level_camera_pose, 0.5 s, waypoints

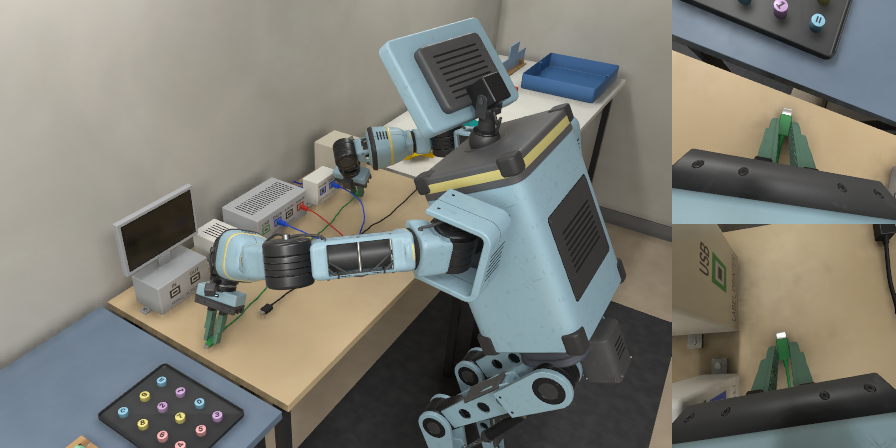R 73 1061 1858, 21 88 42, 89 0 -45, 17. L -292 1061 1159, -21 88 -43, -89 0 45, 15. Base. Camera 1076, 0 54 84, 100 0 0
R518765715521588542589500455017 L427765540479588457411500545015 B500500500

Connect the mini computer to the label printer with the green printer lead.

R518765715521588542589500455000 L427764540479588457411501545000
